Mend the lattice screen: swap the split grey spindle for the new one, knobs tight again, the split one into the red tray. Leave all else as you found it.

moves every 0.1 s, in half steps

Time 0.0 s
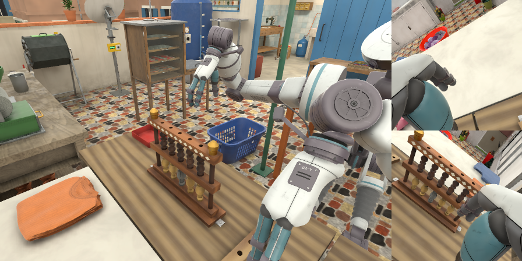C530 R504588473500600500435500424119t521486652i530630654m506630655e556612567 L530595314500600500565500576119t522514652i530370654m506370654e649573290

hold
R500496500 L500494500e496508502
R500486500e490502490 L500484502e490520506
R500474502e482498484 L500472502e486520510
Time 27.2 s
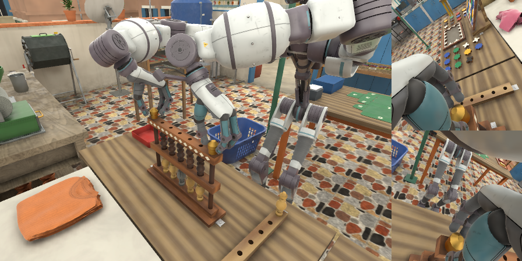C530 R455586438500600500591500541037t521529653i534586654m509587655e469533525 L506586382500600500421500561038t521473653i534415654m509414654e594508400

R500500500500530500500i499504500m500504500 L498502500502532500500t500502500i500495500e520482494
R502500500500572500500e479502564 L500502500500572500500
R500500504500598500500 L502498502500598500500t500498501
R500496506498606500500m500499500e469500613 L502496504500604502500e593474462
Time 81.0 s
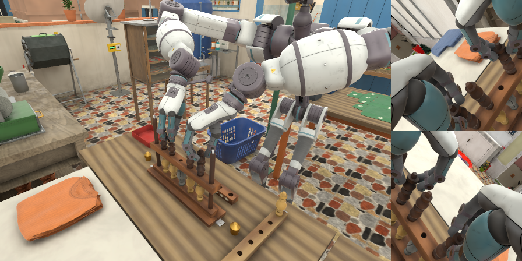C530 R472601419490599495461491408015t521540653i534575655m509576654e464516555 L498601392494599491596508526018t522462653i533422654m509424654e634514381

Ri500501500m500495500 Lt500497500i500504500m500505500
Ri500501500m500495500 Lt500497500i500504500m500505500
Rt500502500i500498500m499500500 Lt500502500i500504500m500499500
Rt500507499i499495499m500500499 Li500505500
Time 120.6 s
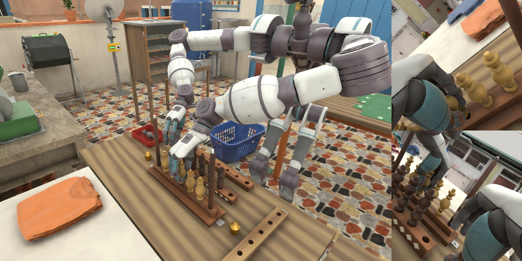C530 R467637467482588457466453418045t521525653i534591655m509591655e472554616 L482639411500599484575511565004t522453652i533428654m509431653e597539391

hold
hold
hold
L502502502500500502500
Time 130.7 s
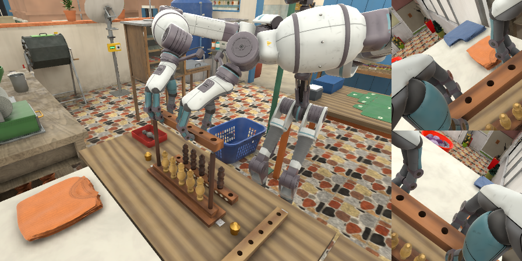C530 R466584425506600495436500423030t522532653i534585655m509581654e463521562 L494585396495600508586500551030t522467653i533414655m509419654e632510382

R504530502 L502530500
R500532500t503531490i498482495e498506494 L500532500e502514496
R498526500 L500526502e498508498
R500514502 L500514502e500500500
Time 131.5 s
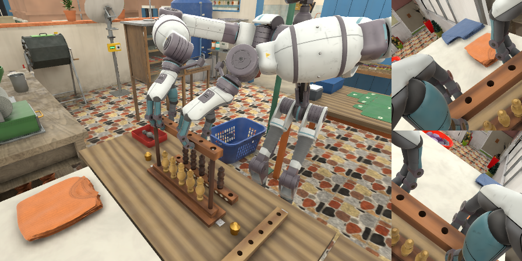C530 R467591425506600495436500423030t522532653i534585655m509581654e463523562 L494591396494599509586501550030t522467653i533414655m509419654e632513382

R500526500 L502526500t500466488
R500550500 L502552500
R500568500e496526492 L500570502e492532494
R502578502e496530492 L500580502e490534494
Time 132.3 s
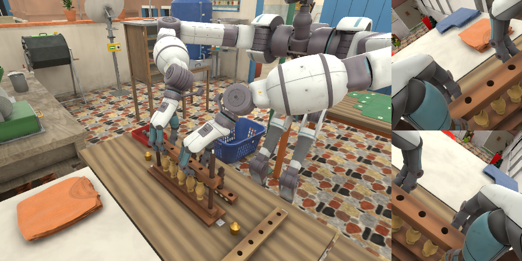C530 R467617425506600496436500423030t522533653i534585655m509581654e461533558 L494618395494599509586501550030t522467653i533414655m509419654e628526380

R502530502 L502528502
R502520502 L502520502
R502516500 L502516500
R502510500 L502510500
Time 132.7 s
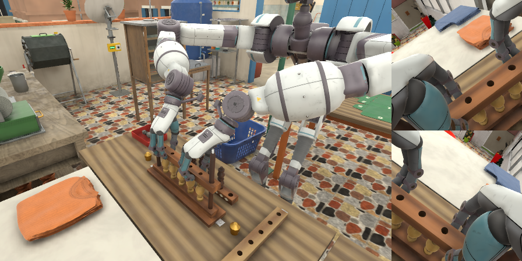C530 R467621425505600495436500423030t522533653i534585655m509582654e461536558 L494622396494599509586501551030t522467653i533414655m509419654e627529380

hold
hold
R502500502
Rt502524493i498486496m499490496 L502500502500500500500t499474492i499515496m500511496
Rt501508498i499495499m500496499 Lt499491498i500505499m500504499
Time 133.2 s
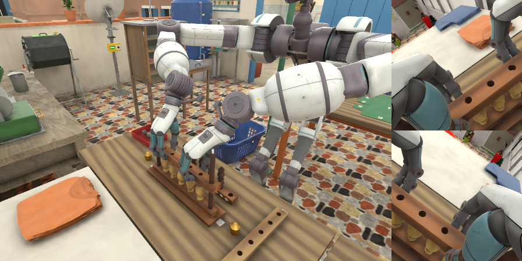C530 R467622425505600495436500423031t522533653i534586655m509582654e461536558 L494622395494599509586501551031t522467653i534414655m509418654e627530380

R502498502t500499500i500501500m501500500 L502498502t500501500i500499500m499500500
Rm500501500 Lm499500500
Rt500499500 Lt500501500m500500499
Ri500500499 Li499500500m501500500
R500496500t500497500i500502500m500502500 L500498500t500503500i500498500m501498500
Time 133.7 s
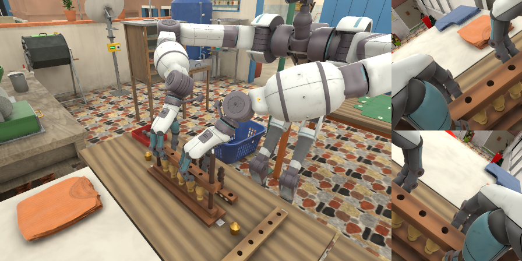C530 R467621425505600496436500423035t522531653i534588655m509584655e461536558 L494622396494599509586501551035t522470653i533412655m509416654e627529380

R500486500t500493500i500505500m500507500 L500492500t500507500i500494500m500493500
R500472500t500495500i500505500m500508499 L500482502t499506500i500494499m500491500
R500446500i500502500m500504500 L500466500t499503500i500498499m500495500
R500424500i500499500e502462508 L500454500498502500500i500502500e506470504
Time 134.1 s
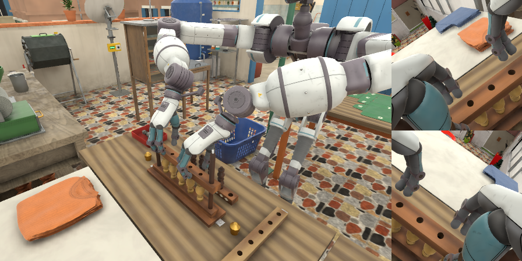C530 R467613425505600495436500423046t522525653i534593655m509591654e461534559 L494617396494599508586501550048t521475653i533407654m509408654e628528380

R500402500i500498500e504450510 L502448506e508464504
R498392502502498500500e504450512 L504452514498504500500t500497500i500501500m500501500e508468502
R492390512502496500500e505454522 L505468528496508500500t500495500i500503500m500504500e504480500
R483398524502494502500t500501500i500497500m500498500e505460536 L507484544492510500500i500506500m500504500e500486502
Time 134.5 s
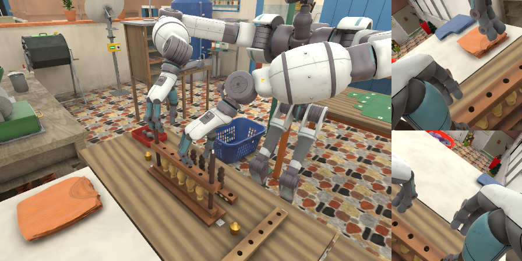C530 R466590426505600496438500422045t522525653i534591655m509591655e462524562 L495608400494600506589503546041t521472653i533410655m509411654e629521380

R469422545502490502500t500504500i500495500m500496500e503478558 L511504562490512500500t500496500m500504500e492490502
R454448567502486502500t500510499i499494499m500495499e502492576 L512514576488516500500t500497500i500502500m500501500e488494506
R444476583502482502500t499500500i500498500m500499500e504506590 L512518584488518500500t501486497i500506498m500507498e482498502
R440500591504480502500t499500500m500499500e504522592 L514522584488518498500t500499500i500501500m500502500e478504503
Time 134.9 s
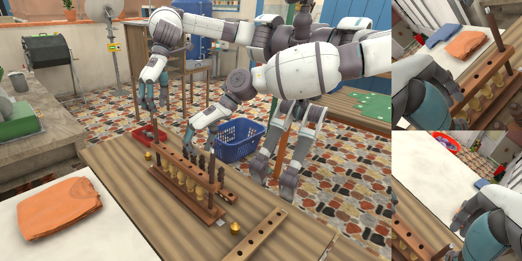C530 R456581442503600498447500415036t522530653i534586655m509587654e463521578 L498611416494600498593507535026t522463652i533417654m509416653e627520381

R438506591502480504500e508526594 L514522574488516500500t500494499i500505500m500503500e478506505
R442512587502482504500e512522588 L511526560490512500500t499507502i500498501m500498502
R454520571502484502500 L509538540494508500500m500499501
R467520549502488502500 L503538522496506500500t500505501
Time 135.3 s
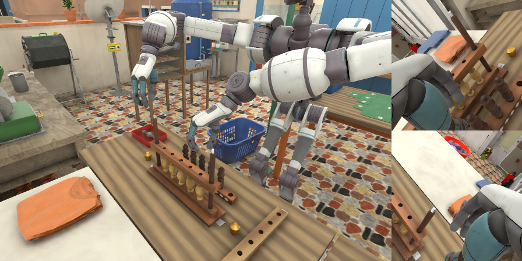C530 R446584458501600499458500409037t521529653i534587655m509586654e466527596 L500617427493599492596509528031t521467653i533416655m509416655e623523382

R479524526502492502500 L502532508498504500500t500502500m500499500
R492526510 L502524500e496508500
R500518500 L500512498
hold
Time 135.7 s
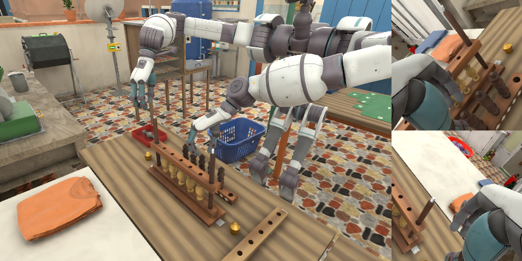C530 R444588461500600500461500408037t521529653i534587655m509586654e466528599 L501622427493599491596509526034t521469653i533415655m509415655e621526382

L502504502
hold
Lt500497500i500502500m500502500
L500508498t500496499m500502499
L500518498t501492498i500504499m500504498
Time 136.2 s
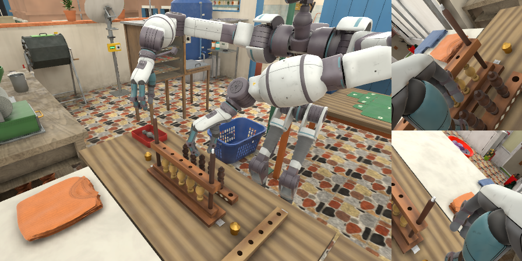C530 R444588461500600500461500408037t521529653i534587655m509586654e466528599 L501622428493599491596509526032t521468653i533416655m509416655e621527382

R500500500 L498530500t500499500i500501500m500501500
L498538500t500497500i500502500m500502500
L498534498t499503501i501500500m500499501
L498524498t500499500i500504500m500503500
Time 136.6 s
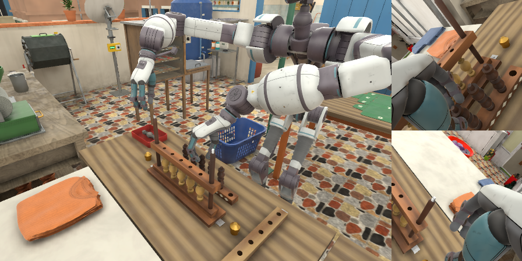C530 R444588461500600500461500408037t521529653i534587655m509586654e466528599 L500629427493599491596509526025t522464653i533419655m509418654e620532381

L498510500t500497500i500505500m500504500
Lt500496500m500505500e496494502
Li500505500m500504500
Lt500497500i500505500m500504500
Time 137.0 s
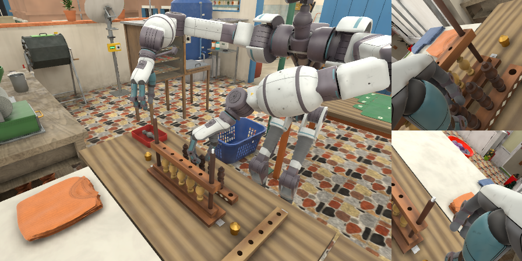C530 R444588461500600500461500408037t521529653i534587655m509586654e466528599 L500630427493599491596509526017t522461653i534424655m509423654e619532382

Lt500497500i500505500m500505500
Lt500501500m500505500
Lt500496499i500502499m500501499
Lt501490497i499503498m499502498
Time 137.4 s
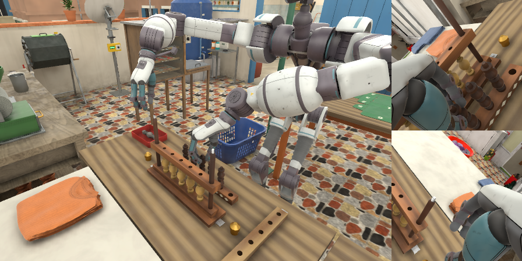C530 R444588461500600500461500408037t521529653i534587655m509586654e466528599 L500631427493599491596509526014t522462653i534428655m509427655e619532382

Lt501485496i499505498m499503498
Lm500505498
L500498500i499506498m500506498
L500488500i499507498
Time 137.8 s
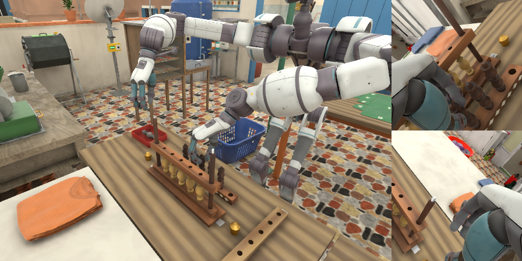C530 R444588461500600500461500408037t521529653i534587655m509586654e466528599 L500631427493599491596509526011t522458652i534428654m509426654e619532382

L500474500
L500448500
L498424498e514444502
L492402494e512430506
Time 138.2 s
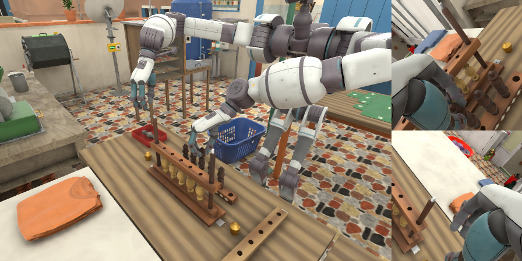C530 R444588461500600500461500408037t521529653i534587655m509586654e466529599 L500620427493599491596509526010t522458653i534428654m509426654e621525382

Re500496498 L484396488e512428510
L465402469e506436512
L449426453e492456514
R498504500 L437442443e482472514
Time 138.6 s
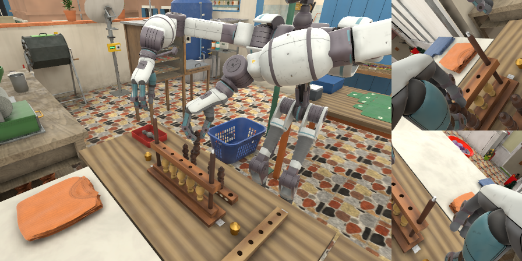C530 R444589462500600500461500408037t521529653i534587655m509586654e466529599 L494601421493599491596509526010t522458653i534428654m509426654e622513384

L435448442500500502500e480476514
L449474453e480490510
L467492467
L482508484
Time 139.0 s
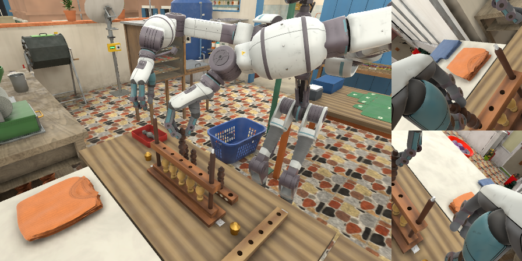C530 R444588461500600500461500408037t521529653i534587655m509586654e466529599 L482594411493599491596509526010t522458653i534428654m509426654e617510387

L494522494
L498516498
hold
L500500500
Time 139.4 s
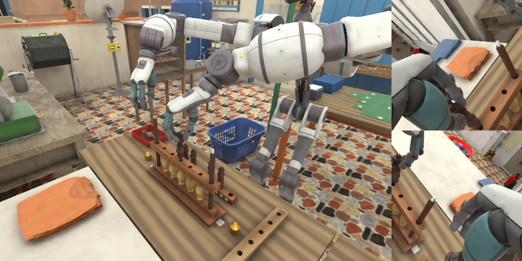C530 R444588461500600500461500408037t521529653i534587655m509586654e466529599 L481597411493599491596509526010t522458653i534428654m509426654e616512387

hold
L502502500
L502504500
L504508502
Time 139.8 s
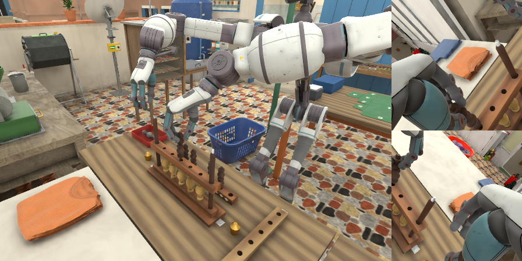C530 R444588461500600500461500408037t521529653i534587655m509586654e466529599 L481597411493599491596510526010t522458653i534428654m509426654e616513387

L502512502
L502514500
L500516500
L500516500
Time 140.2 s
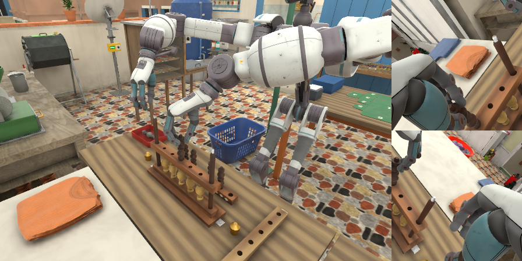C530 R444588461500600500461500408037t521529653i534587655m509586654e466529599 L482600411493599491596510526010t522458653i534428654m509426654e616515386

L500512502
hold
hold
hold
L500500500t501494499i499503499m500503499
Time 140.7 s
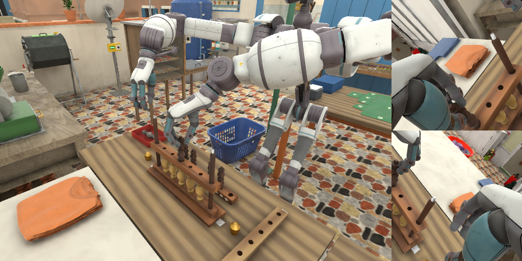C530 R444588461500600500461500408037t521529653i534587655m509586654e466529599 L482601411493599491596510526010t522458653i534428654m509426654e616516386

Lt501500500i500501500m500501500e500492502
Lt500501500i500499500m500499500
hold
L500500498t500500499i500499500m500498500
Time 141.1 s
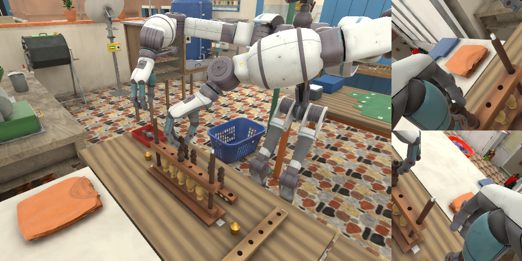C530 R444588461500600500461500408037t521529653i534587655m509586654e466529599 L482601411493599491596510526013t522460653i534427654m509425654e616515386

R502500498t500501500i500498500m500499500 Lt500501500i500498500
R510500494 Lt500505500i500494500m500495500
R522500489t501508499i499495499m500496499 L500498500t500510500i500487499m500490499
R544498479498498502500t500499500i500499500m500499500 L500488500i500490500m500492500
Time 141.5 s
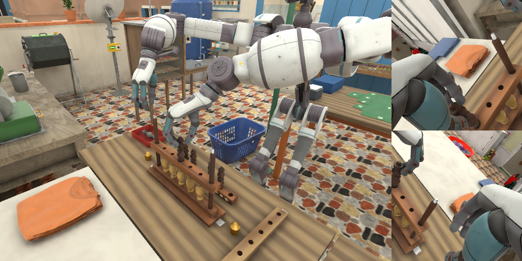C530 R446588460500600500461500408033t521531653i534584655m509585654e466529598 L482601411493599491596510526024t522465653i534421654m509419654e616514386

R567498468498498504500t500500501i500501500 L502474500t500504500
R585500460498500506500e493486464 L508454500t500501501e508490500
R597500454498500506500m500501500e493482454 L520442498e524464503
R601498450496500506500e493482446 L542452497e544462497
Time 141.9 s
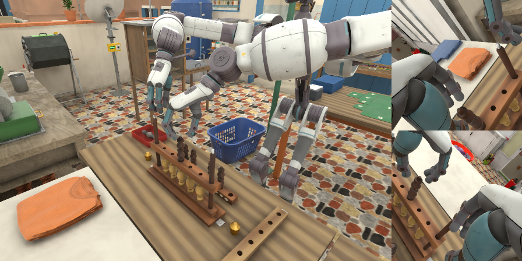C530 R462588451496600498461497408033t521531654i534585655m509585654e464526591 L484593411493599491596510526034t521469653i534415654m509415654e619510386

R599500450496500506500e491486438 L566474498e564478487
R597504452e494488432 L586502494i499500500e578496480
R593518454498500504500e494494428 L598526492e587508478
R577544462498500504500e494508434 L600548494e585522478
